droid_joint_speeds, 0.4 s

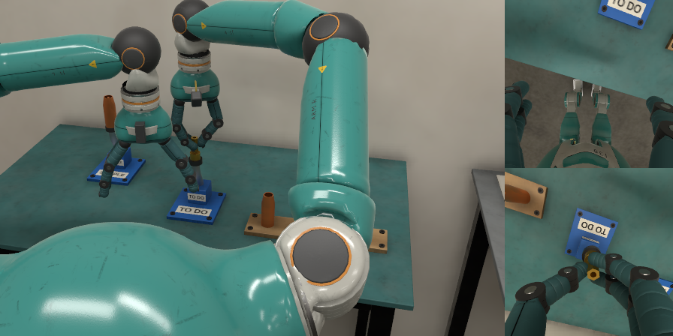R joints 152 46 -113 75 -50 82 132, 566 -70 995, -1 1 -100, -12 99 1, 0, tips 0 -8 145, 12 7 146, -12 8 146. L joints 133 47 -69 106 -68 97 1, 409 6 993, 0 0 -100, 0 -100 0, 126, tips 0 75 145, 12 -74 147, -12 -74 147. Torso joints 361. Base. Camera -417 -122 1502, 86 -5 -50, -5 -100 1

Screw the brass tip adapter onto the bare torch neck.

[0.06, -0.02, -0.09, 0.01, 0.05, -0.03, 0.56, 1.00, 0.000, 0.000, 0.000, 0.000, 0.000, 0.000, 0.000, 0.000, 0.000, 0.00, 0.00, 0.00, 0.00, 0.00, 0.00, 0.00, 0.00, 0.000, 0.000, 0.000, 0.000, 0.000, 0.000, 0.000, 0.000, 0.000, 0.000, 0.000, 0.000, 0.000]
